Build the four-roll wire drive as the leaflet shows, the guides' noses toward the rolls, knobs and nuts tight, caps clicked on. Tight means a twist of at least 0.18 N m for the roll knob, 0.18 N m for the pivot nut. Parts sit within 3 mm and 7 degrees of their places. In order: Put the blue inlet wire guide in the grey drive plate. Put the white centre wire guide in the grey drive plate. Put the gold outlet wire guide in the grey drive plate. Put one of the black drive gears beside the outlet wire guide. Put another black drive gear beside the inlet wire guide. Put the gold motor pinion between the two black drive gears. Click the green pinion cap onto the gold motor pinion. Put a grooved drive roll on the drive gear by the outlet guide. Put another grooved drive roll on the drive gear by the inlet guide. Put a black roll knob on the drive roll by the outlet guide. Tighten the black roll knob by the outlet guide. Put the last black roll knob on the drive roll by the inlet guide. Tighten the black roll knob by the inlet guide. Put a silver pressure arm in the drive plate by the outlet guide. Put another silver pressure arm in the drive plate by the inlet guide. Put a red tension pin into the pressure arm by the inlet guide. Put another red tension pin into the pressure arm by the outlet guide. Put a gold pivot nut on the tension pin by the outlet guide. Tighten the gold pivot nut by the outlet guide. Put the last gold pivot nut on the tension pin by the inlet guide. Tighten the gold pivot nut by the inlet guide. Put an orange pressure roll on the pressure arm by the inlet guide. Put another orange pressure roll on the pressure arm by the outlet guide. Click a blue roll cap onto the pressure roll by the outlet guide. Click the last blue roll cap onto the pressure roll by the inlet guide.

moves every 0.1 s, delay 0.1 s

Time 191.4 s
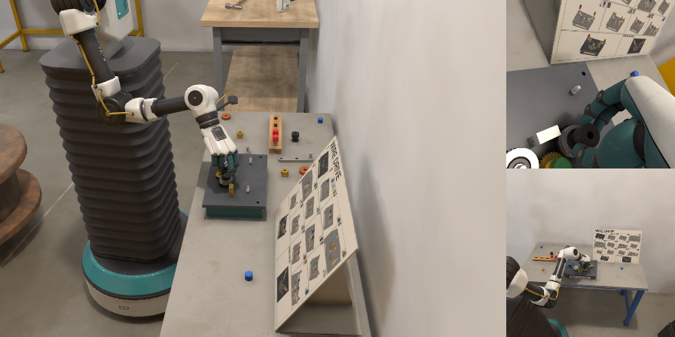C535 R478698535498600499550501413019t516529624i523564625m505563625r490541558l479541552e391670582

R498497501499538501500t501531487m501482492r499501499l500501499
R498497501499534501500
R498497501500532501500
R498497502500532500500i498483494r500502499
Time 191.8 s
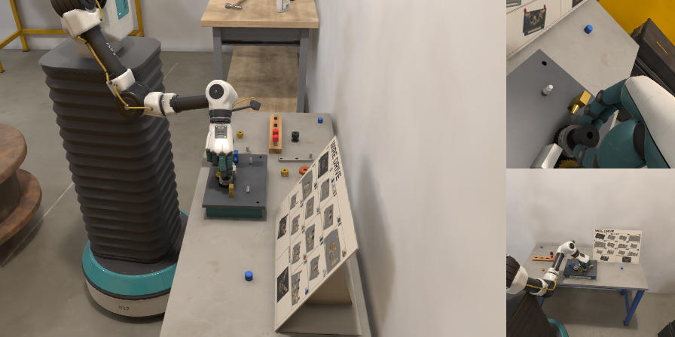C535 R478698535497600500498500400019t515529624i523563625m508564626r490542556l478542551e404667588

R498497502500532500500
R499497502500533501500
R499497501500527501500
R498497502500515500500
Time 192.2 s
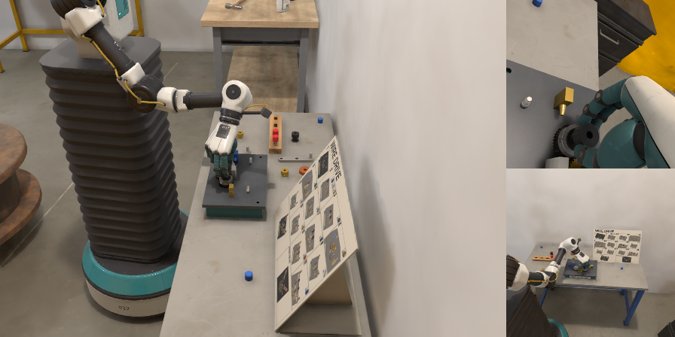C535 R478698535497600501455500411019t514529624i525563625m508564626r490543556l478542551e415661588

R498497502
hold
hold
R499498501500500500500
hold
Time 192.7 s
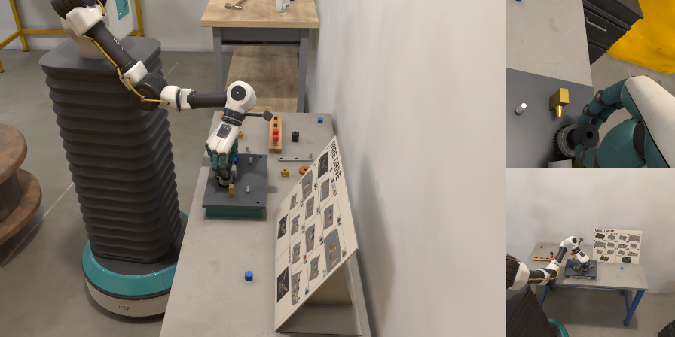C535 R478698535497600501448500415019t514529624i525562625m508564626r490543556l478542551e418659587

hold
hold
R499497502500497500500t502521493i498490497m498487495
R499497502500495500500t500505499i499498499m499497499
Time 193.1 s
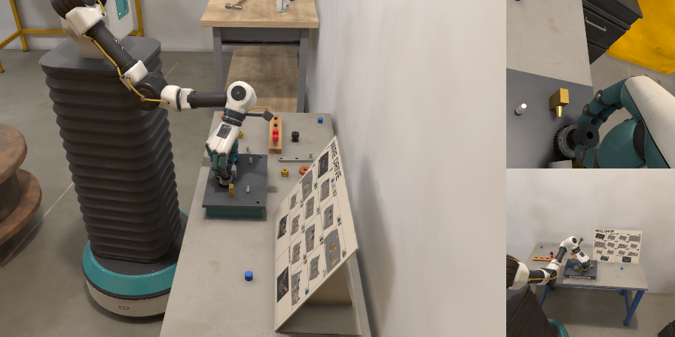C535 R478698535497600501447500415019t514529624i525562625m508564626r490543556l478542551e418658587

R499497502500492500500t500499500i500501500m500501500
R499498501500488500500t500497500i500503500m501503500
R500498501501471500500t499495500i500505500m501506500r500499501l500500501
R500499501501454500500t500496500i499506500m499506499r500498504l500498504
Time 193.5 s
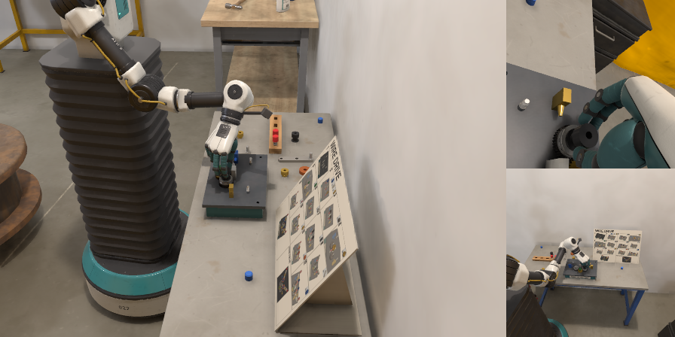C535 R478698535497600501460500409025t515526624i525566625m508567626r490543556l478542551e416660587

R499499501500445500500t500498500i499503500m499503499l500499503
R499498501500443499500t501500500m499500499r500499506l501498505
R499498501500442499500m499499500l500500503
R499498501500442499500m499499500r500500504l500500503
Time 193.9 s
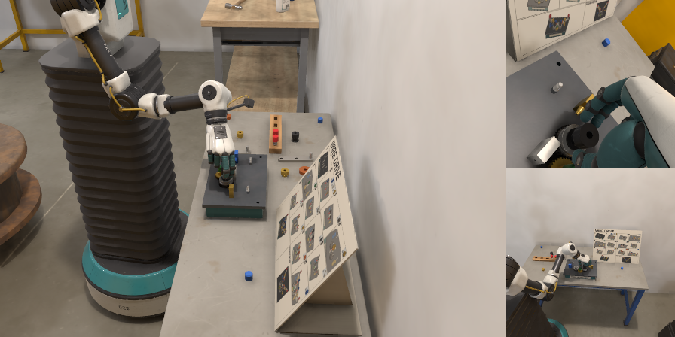C535 R478698535496600500533501406032t515523624i524570625m507571625r490541562l478540556e401668587

R499498501500442499500t500501500r500500502l500500502
R500498501500443499500r500500502
R500498502501443499500
R500498502501445499500r500499501l501500501
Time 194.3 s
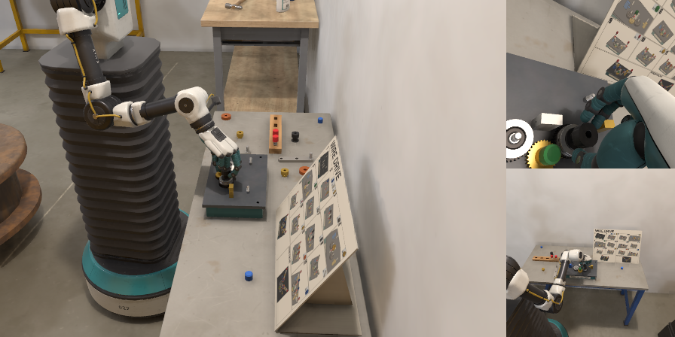C535 R478698535498600497590501457031t515524624i524570625m506570625r490541565l478540558e385670574

R500498501501445500500r500499501
R500498501501445500500
R500498501502444500500l500499501
R500498501502444500500
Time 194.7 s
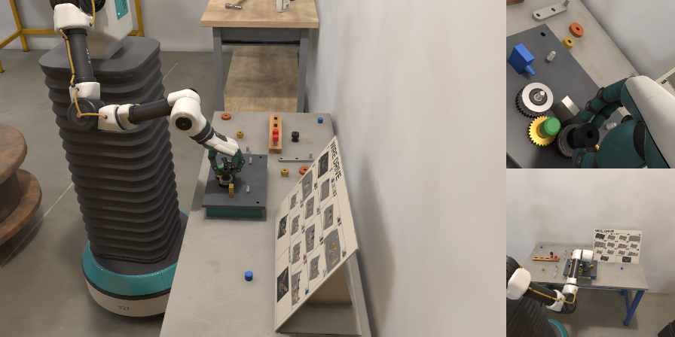C535 R478698535500600496595502531031t515524624i524570625m506570625r490540566l479540559e381662555

R500497500502444500500
R500497500502444500500
R500497501502443500500
R500497502501444500500
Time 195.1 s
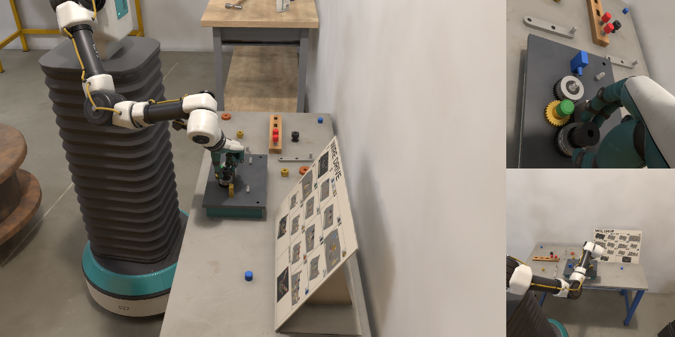C535 R478698535502600497555501584031t515524624i524570625m506570625r490540566l479539560e396654549

R500496503501457500500
R500496503501478501500
hold
hold
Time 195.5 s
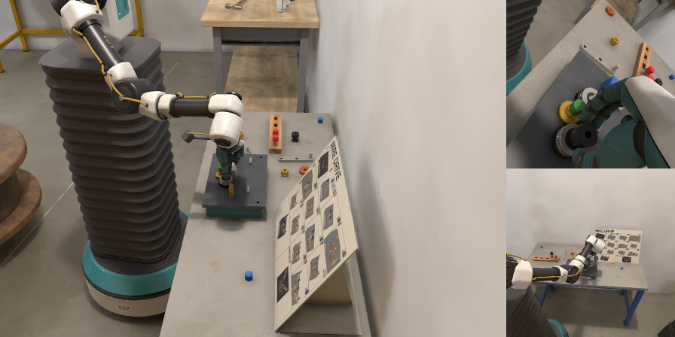C535 R478698535503600500499500600031t515524624i524569625m506570625r490540566l479539560e415646554

hold
R499498501500501500500t500505500i500495500m500495500
R499498502500502500500
R499498502500503500500t500505500i500495500m500495500
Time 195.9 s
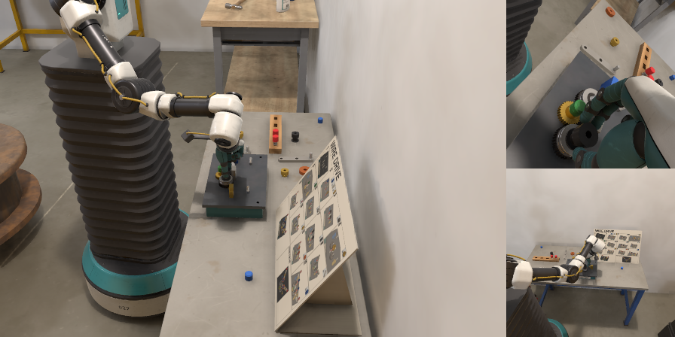C535 R478698535502600500500500600028t515525624i524568625m506569625r490540566l479539560e415646554

R499498502500503500500t500499500i500499500m500495500
R499498501500504500500m500495500
R499499501500508500500t501509498i499496499m500497499l500500499
R499499501500519500500t502522494i498490497m500493496r500501498l501500498
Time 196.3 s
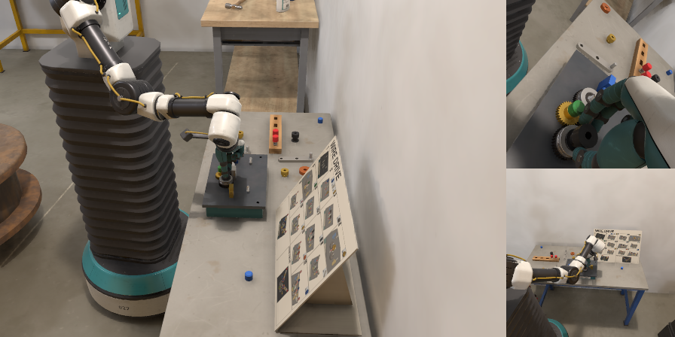C535 R478698535502600500505500600024t515526625i524565626m506563626r490540566l479539560e414647553

R499499501500530500500t503527491i498488496m499490495r500500497l501500497
R498498501500536500500t503526491i498487496m499489495r500500497
R499498501500537499500t504528489i498486495m499487494r500500497l501500497
R499498502500537499500t505531487i498484494m500486493r500500497
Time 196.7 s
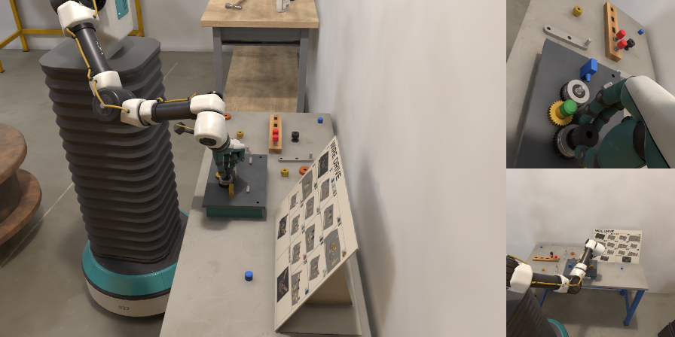C535 R478698535502600499544500590019t513529624i524564625m506564625r490540563l479539557e402652550

R500498502500537500500t506532487i497483494m500485493r500500497l501501498
R500498502500537500500r500500497l500500498
R500498502499537500500l500500498
R499498502499537500500r500501497l500500498
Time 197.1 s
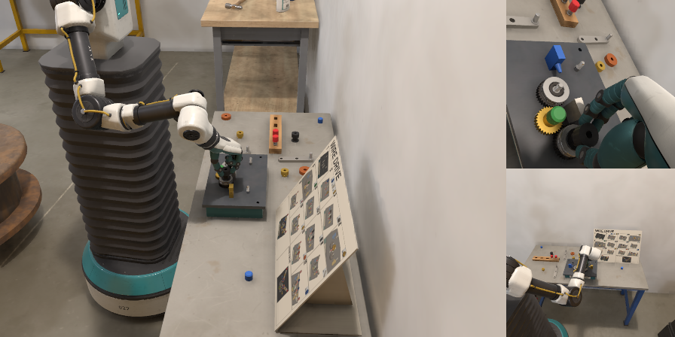C535 R478698535501600499583500556019t512529624i524563625m506563625r490540559l479539554e387657549

R500498501499538500500
R500498501500538499500t510532487m499484493l500501499
R500498500499536499500
R500498500499528500500t514532486r499501499l500501499
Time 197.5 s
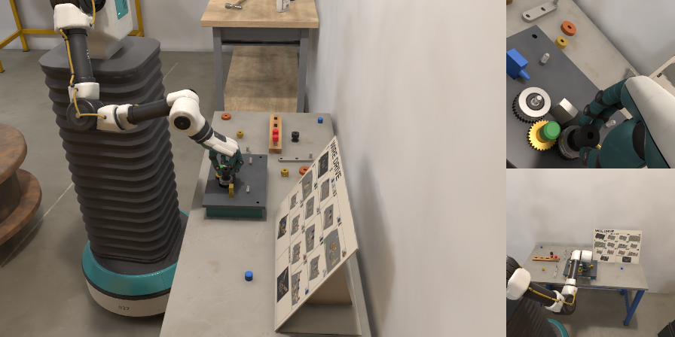C535 R478698536500600498600500508018t509530624i524562625m506564625r491541557l479540552e380663556

R500498500499519501500
R500499501500497500500t516532486m499483492r500502499l500501499
hold
Rt518532486l500501500
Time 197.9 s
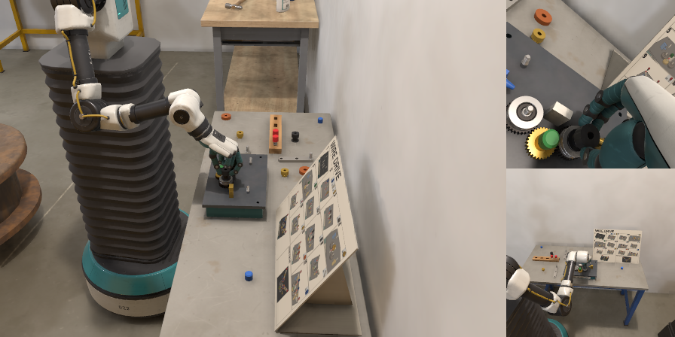C535 R478698536500600498600500491018t507530623i524562625m506564625r490542556l478541551e379666561

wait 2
Rt513525492i498488496m499488495
R500498501t505509498i499496499m500496498
Rt500499500i500501500m500501500
Rt500497500i500504500m500503500
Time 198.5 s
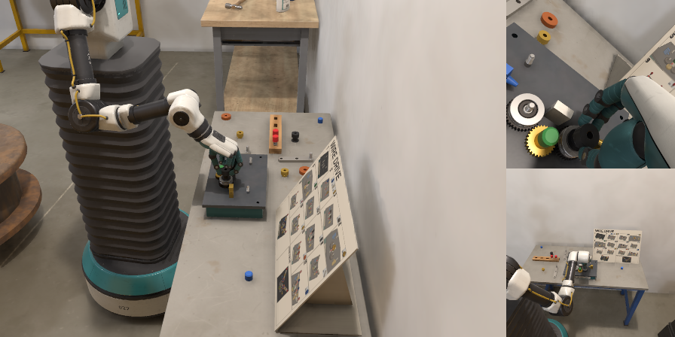C535 R478698535500600498600500497020t509529624i525563625m506565625r490543556l478542551e379665560

Rt501496500i500505500m500505500
Rt504492500i499509500m500508500r500499502l501498502
Rt505494500i499506500m500505500r500498506l500499503
Rt504497500i499503500m500502500r500499504l500498506
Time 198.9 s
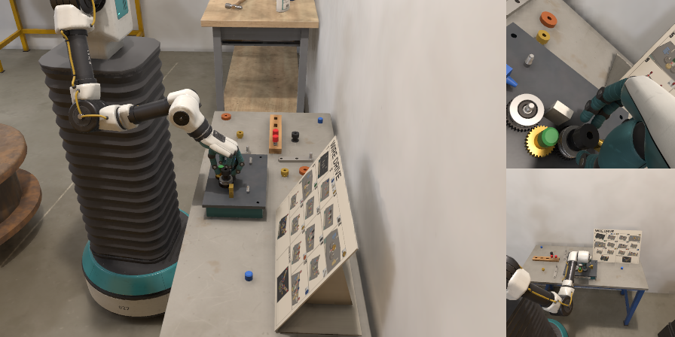C535 R478698535500600498600500496034t511522624i524571625m506572625r490542557l479541552e379665560

Rr500499503l500499504
Rt502501501r500500502l500500502
Rl501500502
R499497502r500500502
R500495502
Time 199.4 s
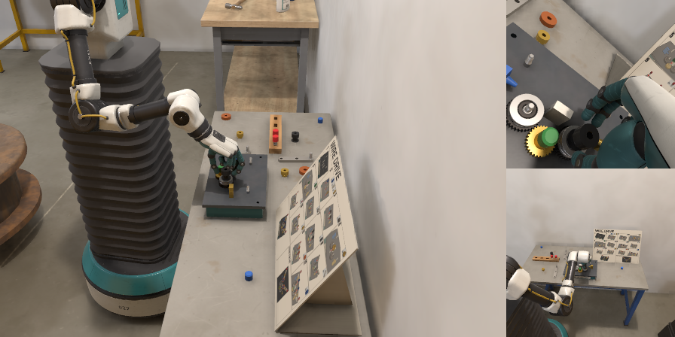C535 R478698535500600498600500496036t514521624i523572625m506572625r490541562l478540557e379665560

R500488501501500500500r499500502l500500502
R503479500502500500500r499500502
R511474498501501500500r500500502
R519476497
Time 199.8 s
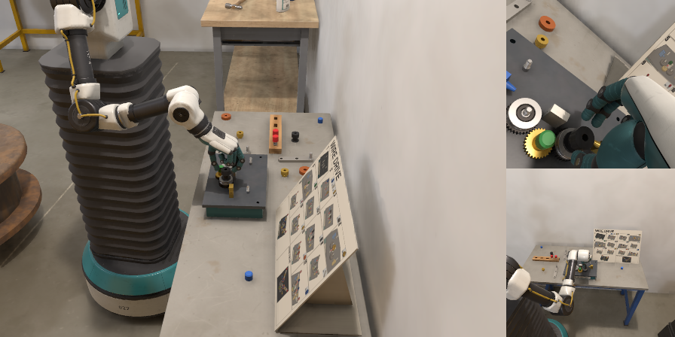C535 R478694536500600499600500496036t515522625i523572625m506572625r490541565l479539559e380664558

R522483498500501501500r500499501
R520491498
R513496499
hold
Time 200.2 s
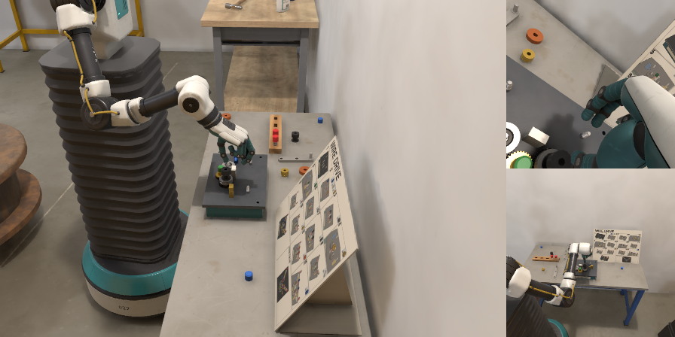C535 R486687534500600500600500495036t515522625i523572625m506572625r490540566l479539560e390662559

hold
hold
hold
hold
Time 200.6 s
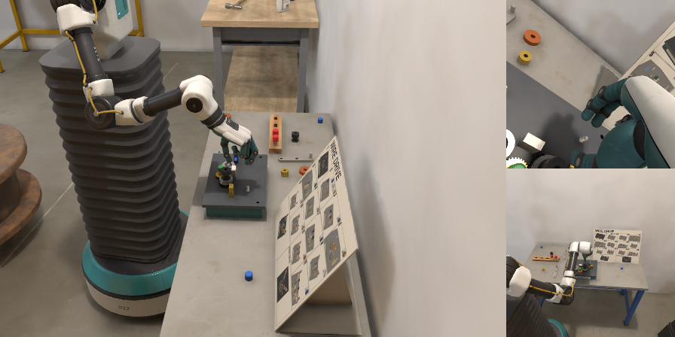C535 R487687534499600500600501495036t515522625i523572625m506572625r490540566l479539560e392662559

R500499502
R501499502
hold
hold
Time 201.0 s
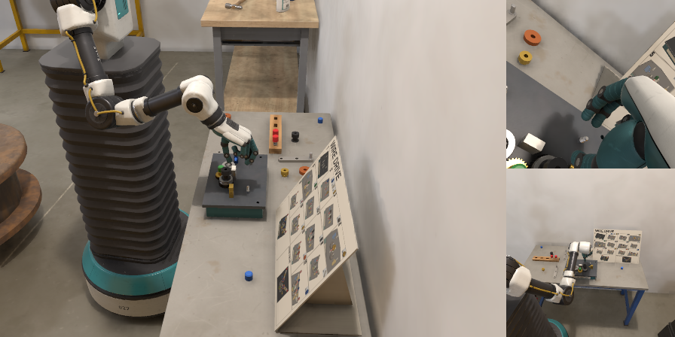C535 R487688534500600500600500495036t515522625i523572625m506572625r490540566l479539560e392662560

hold
B500500501
B501502508
B503504520
B505507534
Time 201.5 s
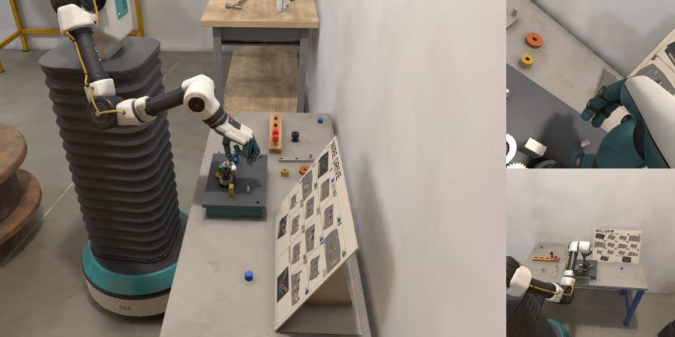C535 R489687535500600500600500496036t515522625i523572625m506572625r490540566l479539560e393662560

B507510547
R501499502 B509513558
B510515566
B510515571
